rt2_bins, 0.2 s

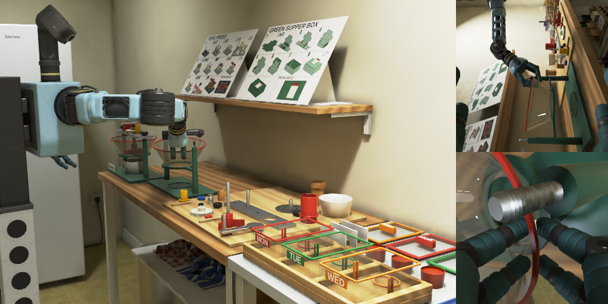R 451 -122 151, 34 57 -75, -37 -65 -66, 2, tips 18 -8 130, 19 10 131, -19 9 130, -19 -9 131. L 163 235 155, 21 -98 3, 3 -3 -100, 112, tips 19 66 131, 19 -66 131, -19 -66 131, -19 66 131. Base. Camera -420 -1678 448, 57 81 -16, 82 -57 -1

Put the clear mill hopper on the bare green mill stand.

0 128 128 128 128 128 128 185 128 117 128 128 140 128 128 139 128 128 118 128 128 128 128 128 128 128 0 128 128 128 128 128 128 128 128 128 128 128 128 128 128 128
